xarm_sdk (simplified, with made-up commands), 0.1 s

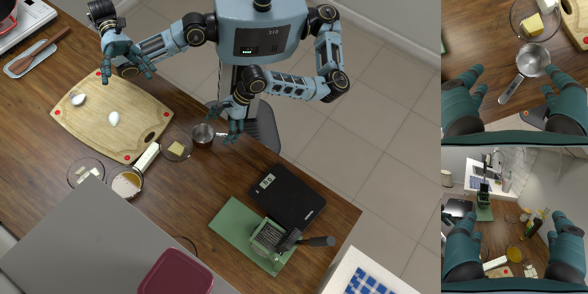R 383 -446 1231, 93 30 -20, 36 -86 36, 112, tips 19 -66 131, 19 66 131, -19 66 131, -19 -66 131. L 422 -184 966, 21 -45 -87, -91 -42 0, 93, tips 19 55 131, 19 -55 131, -19 -55 131, -19 55 131. Camera 1108 -318 2084, -48 10 -87, 13 99 4
right.set_servo_cartesian([383.1, -446.2, 1230.9, 119.0, -65.7, 81.2])
right.set_gripper_position(850)
right.move_thumb(18.6, -65.8, 131.2)
right.move_index(18.6, 65.7, 131.2)
right.move_middle(-18.6, 65.7, 131.2)
right.move_ring(-18.6, -65.7, 131.2)
left.set_servo_cartesian([421.9, -184.1, 966.0, -179.8, -30.1, -65.2])
left.set_gripper_position(710)
left.move_thumb(18.6, 54.7, 130.9)
left.move_index(18.6, -54.9, 130.7)
left.move_middle(-18.6, -54.9, 130.7)
left.move_ring(-18.6, 55.0, 130.7)

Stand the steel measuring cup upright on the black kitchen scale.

right.set_servo_cartesian([383.2, -446.1, 1230.9, 118.8, -65.7, 81.5])
left.set_servo_cartesian([407.7, -201.8, 974.2, -179.9, -30.0, -77.0])
left.set_gripper_position(707)
left.move_thumb(18.6, 53.8, 131.4)
left.move_index(18.6, -55.0, 130.6)
left.move_middle(-18.6, -55.0, 130.7)
left.move_ring(-18.6, 54.9, 130.7)
